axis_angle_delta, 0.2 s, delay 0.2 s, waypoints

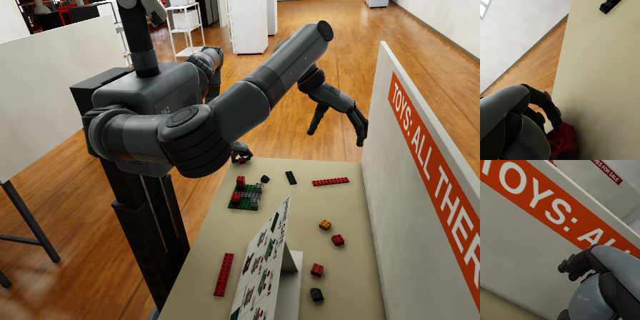R 537 51 1238, 0 0 -100, 100 0 0, 96, tips 17 -13 122, 29 106 123, 6 107 125, -18 107 121. L 52 529 767, -10 18 -98, -74 -67 -4, 17, tips 17 -22 108, 26 -67 109, 6 -44 74, -13 -40 66. Base. Camera 590 -631 1606, -36 76 -55, 92 37 -9

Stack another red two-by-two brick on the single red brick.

left position: 0.0 0.0 0.5; gripper: 0.0; thumb: 0.2 -1.5 -0.5; index: -0.1 1.5 -0.7; middle: 0.0 0.0 -0.3; ring: 0.0 0.0 -0.2
base: 0.0 0.0 0.0
